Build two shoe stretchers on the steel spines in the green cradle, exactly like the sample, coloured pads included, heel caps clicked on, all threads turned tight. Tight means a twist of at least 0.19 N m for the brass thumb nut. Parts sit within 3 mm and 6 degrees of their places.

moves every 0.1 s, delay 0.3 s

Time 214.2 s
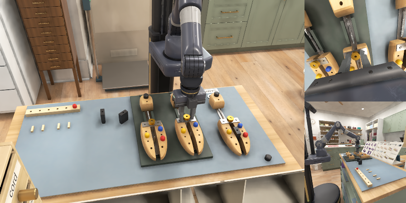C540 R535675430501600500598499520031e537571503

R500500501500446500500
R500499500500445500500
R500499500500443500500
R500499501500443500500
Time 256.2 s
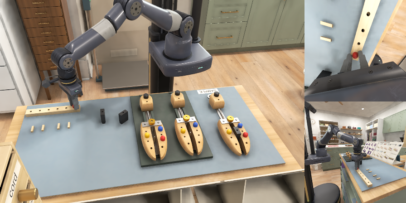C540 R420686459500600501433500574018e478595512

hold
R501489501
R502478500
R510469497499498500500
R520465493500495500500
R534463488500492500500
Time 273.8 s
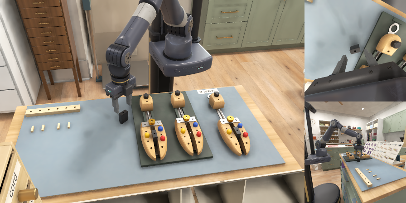C540 R473672441501600500569499573054e508574508

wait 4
R501507501
R501515501
R501518501
R500516500
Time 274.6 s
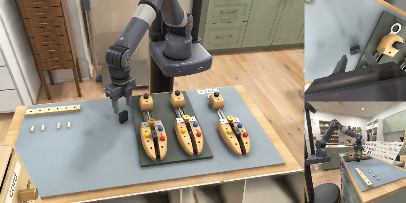C540 R473673441501600500569499573054e508574508

R500509500
hold
hold
R500499501500501500475
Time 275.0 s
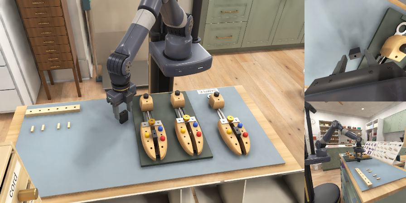C540 R473681441501600500569499573054e507576506

hold
hold
hold
hold
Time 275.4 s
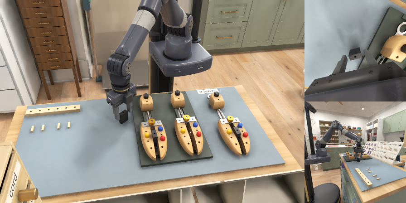C540 R473681441501600501569499572049e507577505

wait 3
R501490501500499500500
R504480500
R512469496500496500500
R521463492500491500500
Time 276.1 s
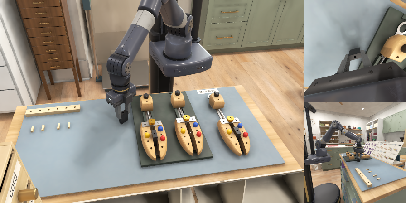C540 R473680441501600501569499572035e507576506

R533462487500486500500
R543467484500483500500
R548475482500481500500
R551480480500480500500
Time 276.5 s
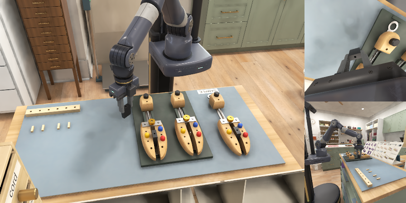C540 R480667438500600500562499579035e513571509

R552485479500479500500
R553490480500478500500
R554494480500478499500
R553498479500479499500
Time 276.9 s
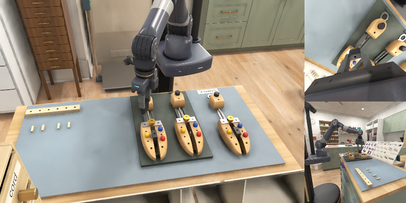C540 R501656430500600501537499593035e523570506

R552504480500480500500
R547511482500481500500
R536517487500486499500
R522521492499491499500
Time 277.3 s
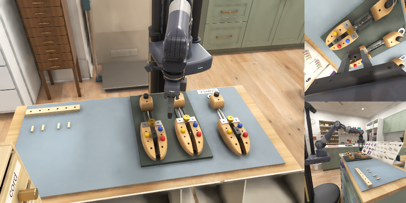C540 R521654421500600501508499600035e531573502

R509520497
R502517500500499500500
R500509500
R500502500
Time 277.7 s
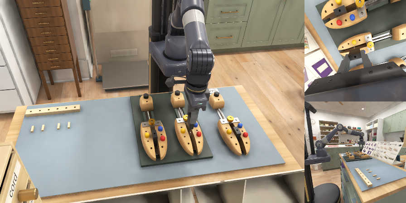C540 R537661415500600501487499599035e538579496

hold
hold
hold
R499499501
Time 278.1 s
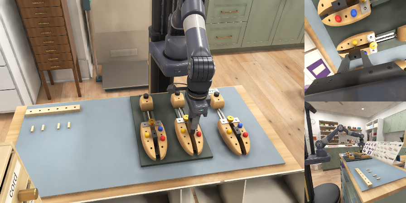C540 R538666414500600501486499599035e538581495

R498499502
hold
hold
R500499501
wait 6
R499500501
R499502501499500501500
R499505502
R500507502
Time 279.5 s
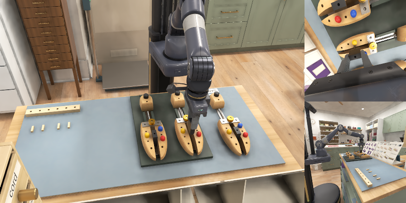C540 R538666415500600501486499599035e538581495

R500511501
R500515502
R500517502
R499516502
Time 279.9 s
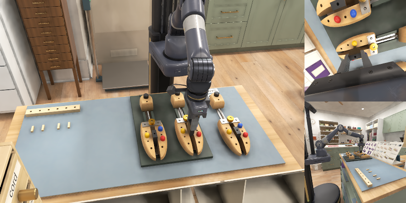C540 R538669415499600500486500599035e538581495

R499510502
hold
hold
R500500502501500500510
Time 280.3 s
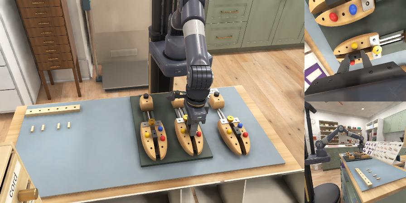C540 R538676415499600500486500599035e538583493

R500500502501500500507
hold
R499500502500500500500
hold
hold
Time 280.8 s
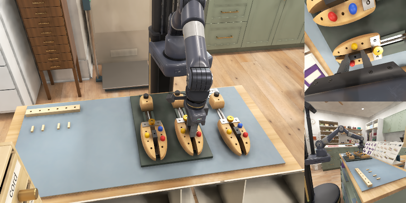C540 R538677415499600500486499599035e538583493

R500497500
R500489501
R500480504500500500506
R500470513
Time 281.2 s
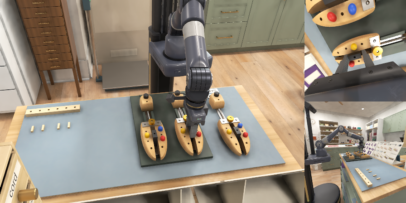C540 R537677415499600501486499599042e538583493

R500464524500500500512
R499466537
R499474546500500500514
R499477549
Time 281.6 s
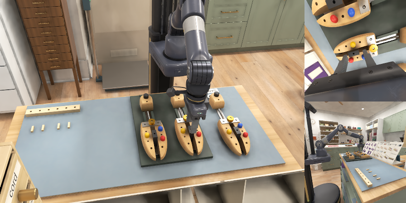C540 R538667418499600501486499599052e538575500

R499477550500500499514
R499478549
R499478549501500500514
R499478550
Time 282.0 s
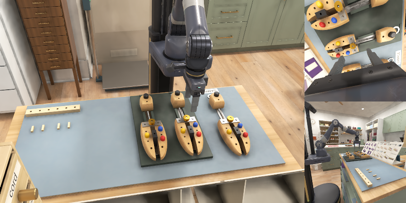C540 R538657435499600500486500599071e538563513

R499478550501500500513
R499479547
R499479546501500500508
R499483537
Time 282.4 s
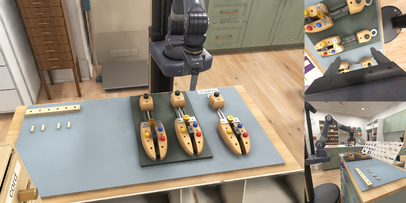C540 R537647456500600500486500599093e538552534

R499488527500500499500
R500494514
R500498504
hold
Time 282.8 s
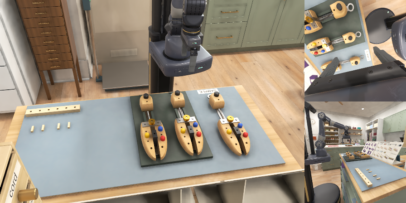C540 R537638475500600500486500599110e538547554

hold
hold
hold
hold
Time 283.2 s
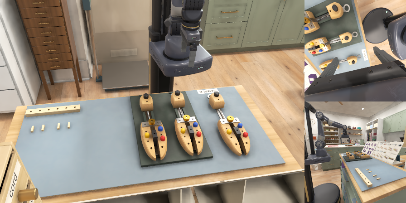C540 R537637479500600500486500599110e538546558

hold
R500500499
hold
hold
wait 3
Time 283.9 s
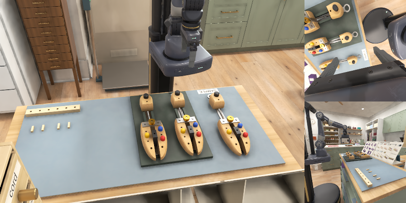C540 R538637478500600500486500599110e538546557

hold
hold
hold
hold
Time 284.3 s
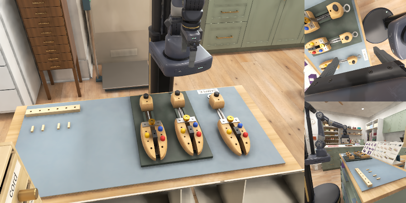C540 R538637478500600500486500599110e538546557

hold
hold
hold
hold
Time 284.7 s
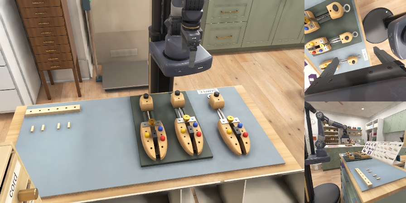C540 R538637478500600500486500599110e538546557

done
